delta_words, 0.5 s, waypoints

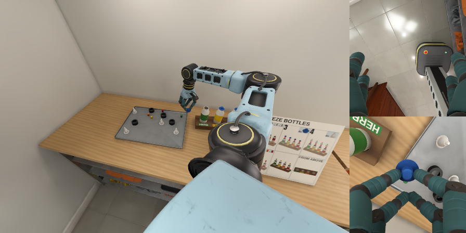R 75 464 564, -1 100 0, -90 -1 -44, 15, tips 19 -16 131, 19 15 131, -19 7 131, -19 -4 131. L -526 359 -127, 0 100 0, 58 0 81, 112, tips 19 66 131, 19 -66 131, -19 -66 131, -19 66 131. Base. Head -54 44. Camera 624, 0 70 72, 100 0 0

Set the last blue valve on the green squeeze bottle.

R right 111 up 30 away 18 tipaway 0 close 15t500510496i500485494m500487493r500514492 L right 0 B500500500 E501500
